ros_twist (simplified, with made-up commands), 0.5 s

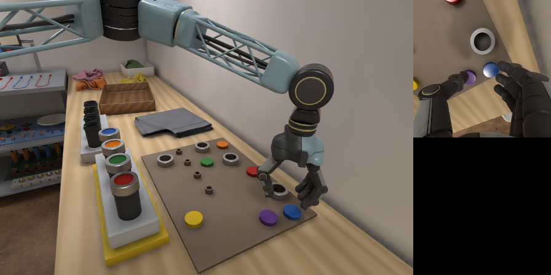R 365 -715 880, 0 1 -100, -2 -100 -1, 59, tips 0 -42 176, 30 40 178, 0 41 178, -30 41 178. Camera -123 -554 1279, 88 9 -46, 11 -99 2

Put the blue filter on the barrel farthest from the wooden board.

twist: {linear: {x: -0.011, y: -0.034, z: -0.032}, angular: {x: 0.01, y: 0.01, z: -0.18}}
gripper: {position: 0.059}
thumb: {thumb_x: 0.000, thumb_y: 0.000, thumb_z: 0.000}
index: {index_x: 0.000, index_y: 0.000, index_z: 0.000}
middle: {middle_x: 0.000, middle_y: 0.000, middle_z: 0.000}
ring: {ring_x: 0.000, ring_y: 0.000, ring_z: 0.000}
